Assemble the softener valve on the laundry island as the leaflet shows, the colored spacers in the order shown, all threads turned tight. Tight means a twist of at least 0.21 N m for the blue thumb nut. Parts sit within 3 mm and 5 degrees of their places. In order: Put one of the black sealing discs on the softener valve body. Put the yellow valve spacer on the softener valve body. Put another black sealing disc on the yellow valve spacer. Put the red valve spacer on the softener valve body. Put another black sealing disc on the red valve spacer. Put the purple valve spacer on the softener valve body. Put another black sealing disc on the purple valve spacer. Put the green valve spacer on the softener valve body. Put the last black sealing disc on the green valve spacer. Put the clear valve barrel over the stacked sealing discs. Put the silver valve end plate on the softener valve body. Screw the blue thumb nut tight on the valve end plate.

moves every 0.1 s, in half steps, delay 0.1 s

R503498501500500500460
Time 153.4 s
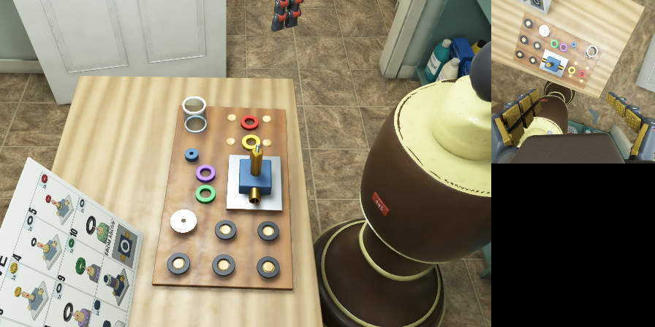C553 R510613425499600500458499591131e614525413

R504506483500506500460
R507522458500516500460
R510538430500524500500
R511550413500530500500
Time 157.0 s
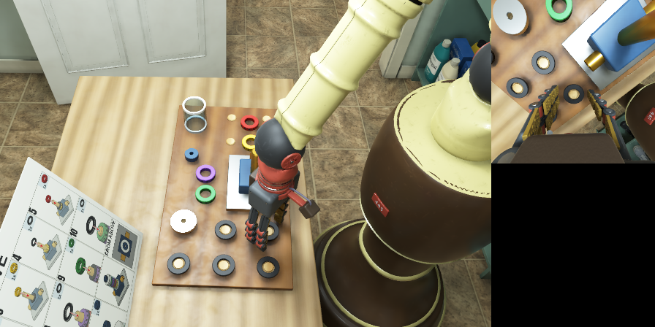C553 R517702361500600500564500577062e574548386

hold
hold
hold
hold
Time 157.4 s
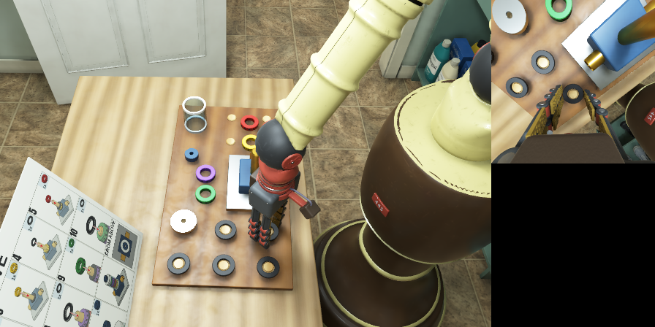C553 R517702360500600500564500577044e573548386

hold
R500496504
R501494506
hold
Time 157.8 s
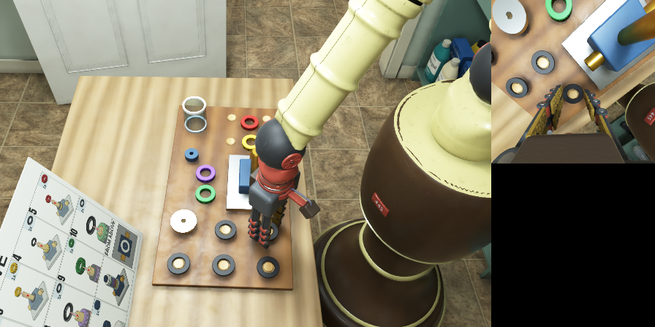C553 R517702361500600500564500577044e573548386

hold
hold
R501478502
R501458502
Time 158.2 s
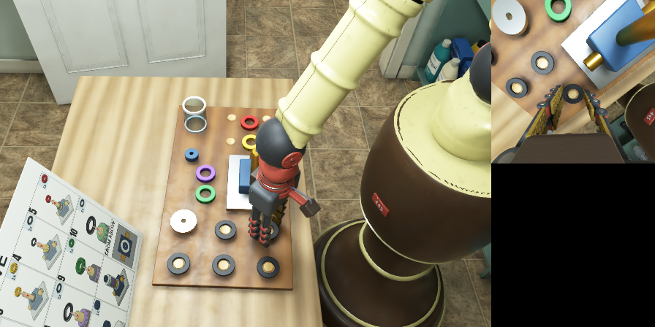C553 R517702361500600500564500577044e574548387

R501432502
R502418503
R499404503
R500400507
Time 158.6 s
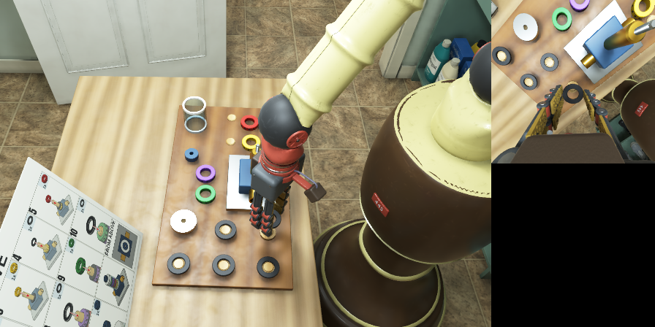C553 R517687361499600499564501577044e581542390

R498402523
R494410544
R490430567
R488454586
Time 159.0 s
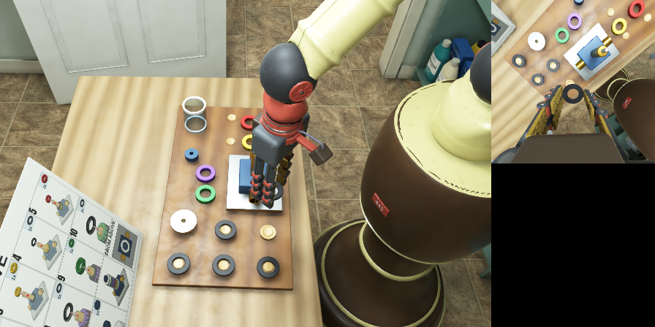C553 R516668367499600499564501577044e593534397

R486478594
R486492594
R488500578
R491502557
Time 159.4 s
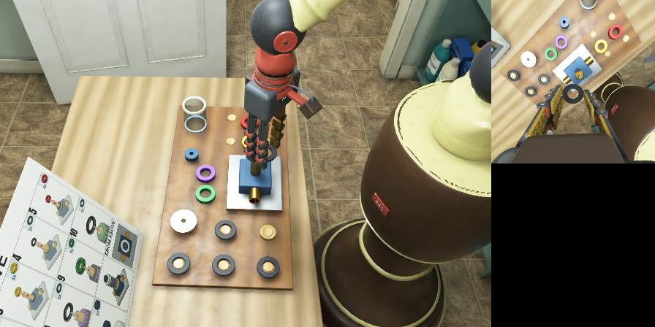C553 R513664386500600499564501577044e596532404

R496500531
hold
hold
R503498501
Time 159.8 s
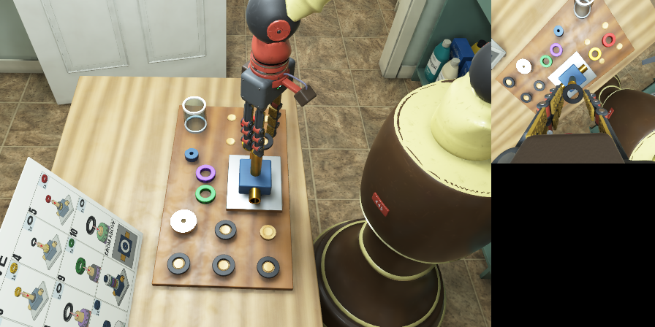C553 R512664391500600500564500577044e595532406

hold
hold
R501512502509500511500
R498528501517500520500
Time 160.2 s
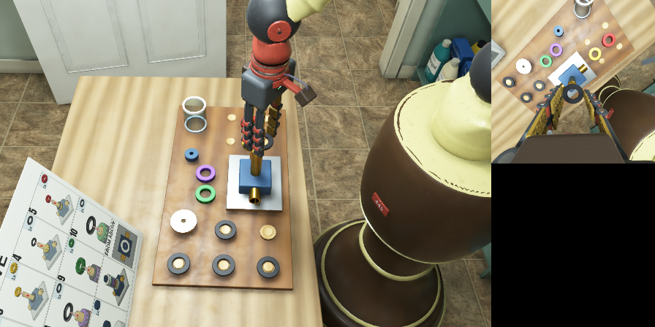C553 R512665391499600501564500577044e595532406

R503536498523500526500
R505534497520500525500
R505526497512500516500
R503514501
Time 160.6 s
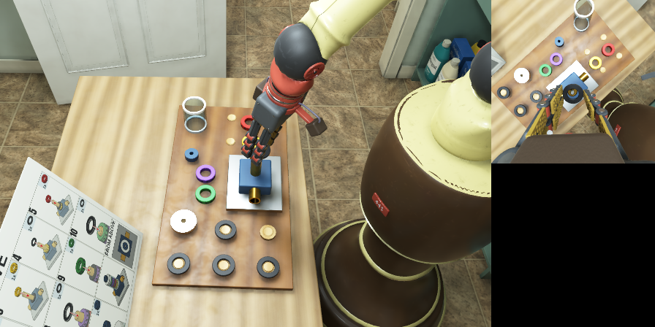C553 R512672391483597515564500576044e597533402

R499506506497500499500
R494502509493500493500
R494500509487500482500
R495502508481500477500
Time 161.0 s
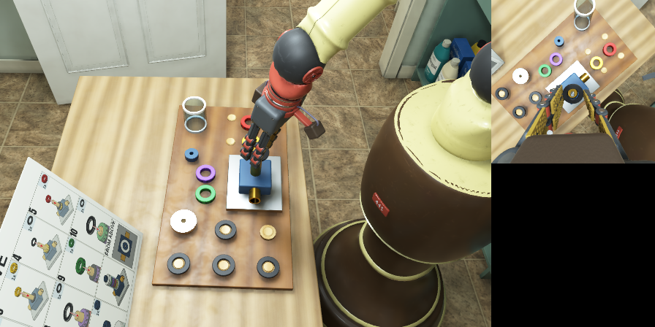C553 R511674391486598512564500576044e596534402

R498508504480500479500
R501516502485500483500
R503526501492500491500
R503536501
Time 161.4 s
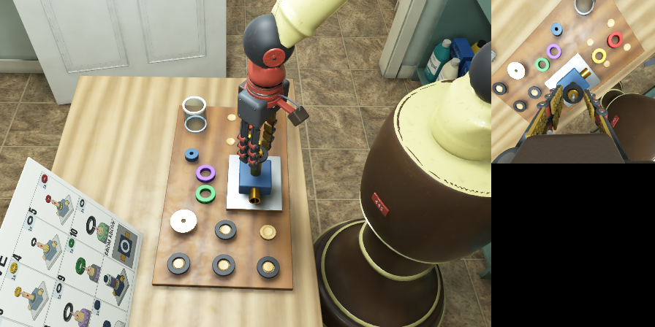C553 R510677392500600501564500577044e588536404

R503544501
R503548501
R503542501
R504534500499500503518
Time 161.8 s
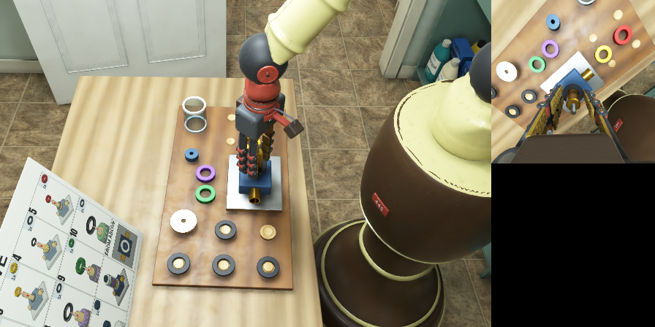C553 R510687392501600500564499576044e581540403

R504518500
R504506502500500500500
R503500501
hold
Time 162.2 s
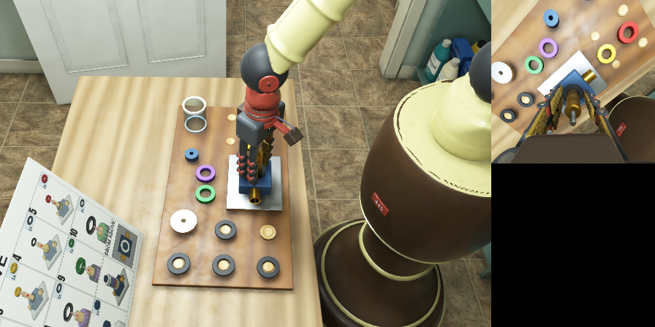C553 R510691392500600500564500576045e578542403

hold
hold
hold
R503470501500506500500
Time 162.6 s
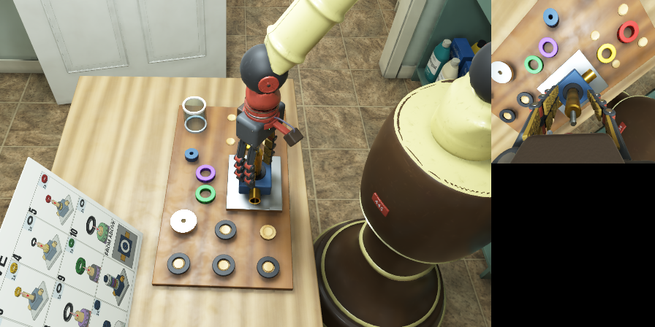C553 R510691392500600500564500577062e578542403

R503438501500512500500
R501408502500518500500
R502398503500524500500
R500396514500528500500
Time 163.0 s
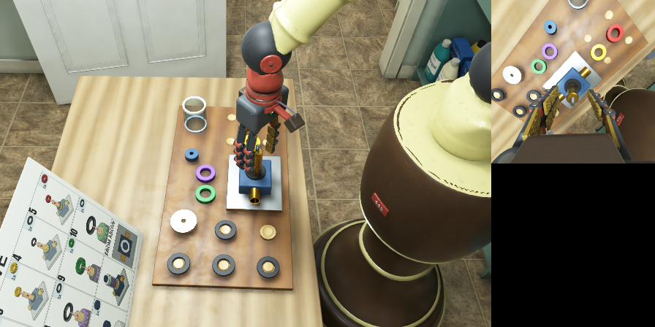C553 R510678392500600500572500570062e585537404

R500408533500528500500
R495442564499528498500
R493480594501528497500
R491514607501528497500
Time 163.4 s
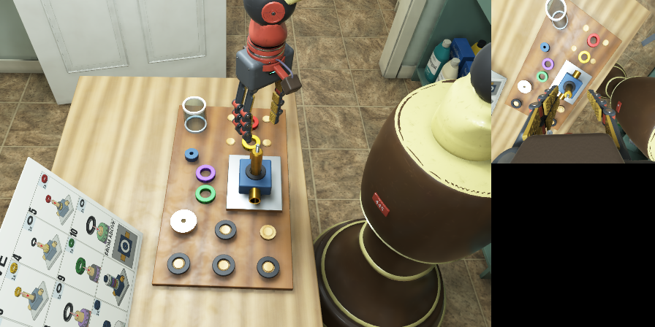C553 R510662402500600499585501553062e595532408

R493536599502528499500
R498562577503528501500
R500578552503528501500
R503574527503522501500
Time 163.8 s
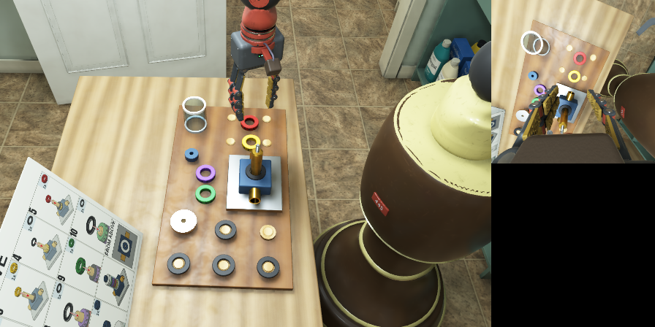C553 R508672420500600499594500535062e590534414

R501556509503514501500
R504530500e472508501
R504508500501502502500
hold
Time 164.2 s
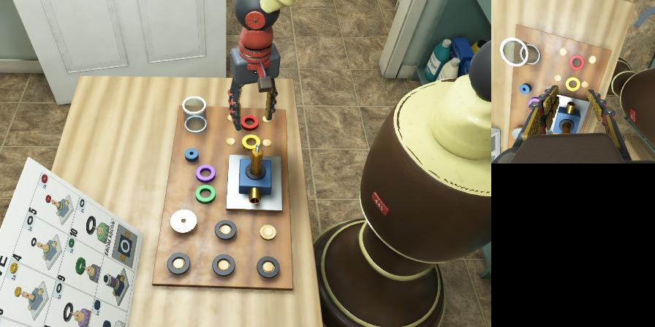C553 R508682422501600500596500526062e582539416

hold
R503498498
hold
R502498496
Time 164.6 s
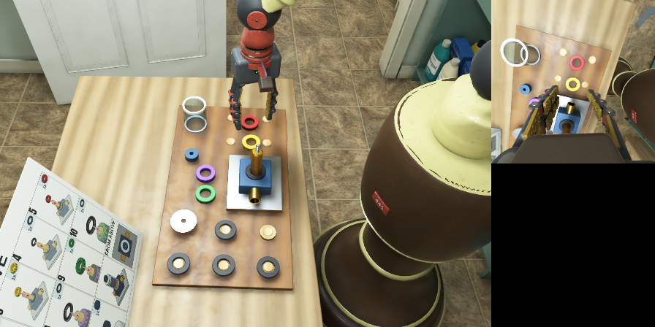C553 R508682422500600500597500526062e581538416

R504498495
hold
hold
hold
R502516499
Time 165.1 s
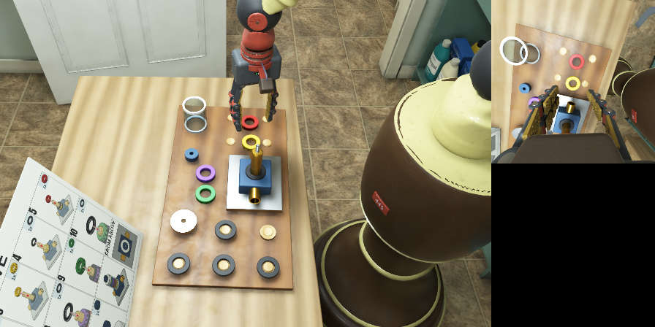C553 R508682422500600500596500526062e581538415

R502536499
R503552501
R501552502
R503548501
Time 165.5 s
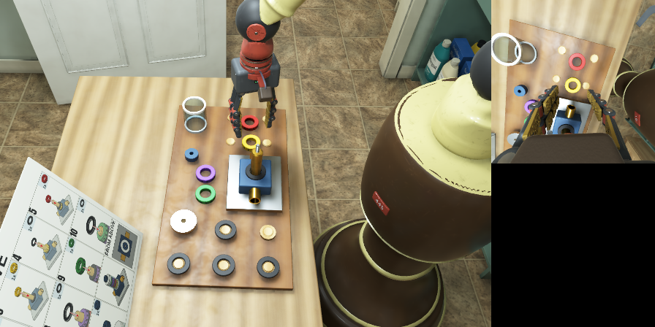C553 R508690422500600500597500526062e577541416

R502540499
R502534499
R504528500501500502472
R504518500
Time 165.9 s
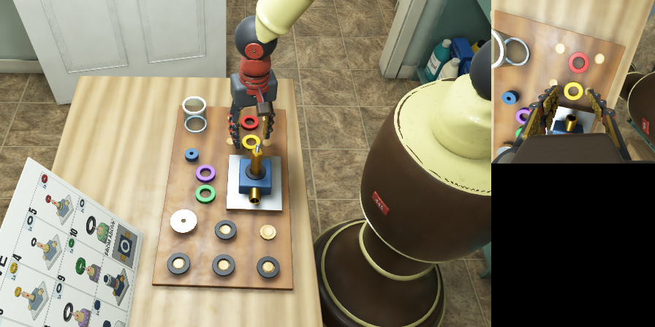C553 R508699422500600500597500526062e570546416

R504506500
R502498499
hold
hold
